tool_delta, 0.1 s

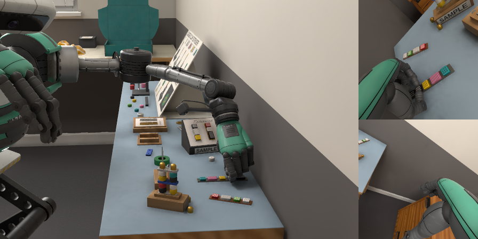R -231 194 588, 0 100 0, 98 0 -18, 96, tips 15 -12 123, 21 106 124, 4 106 125, -13 107 122, -28 104 102. L 126 449 964, 14 99 2, -11 0 99, 3, tips 17 -34 107, 18 -59 108, 7 -44 74, -10 -40 66, -22 -39 60. Base. Camera 1249, 0 30 96, 100 0 0

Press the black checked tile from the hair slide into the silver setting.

R500500500 L500500500500500500498t500501499i500504500m500500500r500500499l500500500 B500500500
